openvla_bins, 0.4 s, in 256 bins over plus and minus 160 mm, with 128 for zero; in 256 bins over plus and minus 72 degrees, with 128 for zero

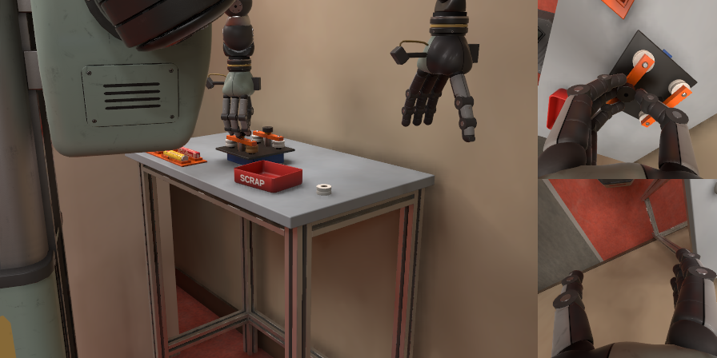R 293 -94 914, 1 96 28, -29 -26 92, 126, tips 0 -75 145, 23 74 147, 0 74 147, -23 74 147. L -69 -127 1365, 2 96 28, 36 -27 89, 22, tips 0 19 145, 23 -10 144, 0 -21 147, -23 -10 144. Base. Camera 353, -1 -96 -28

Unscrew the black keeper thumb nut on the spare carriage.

128 128 128 128 128 128 255 128 128 128 128 128 128 128 128 128 128 128 128 128 128 128 126 47 104 15 128 128 128 128 127 128 128 128 128 128 127 128 128 128 128
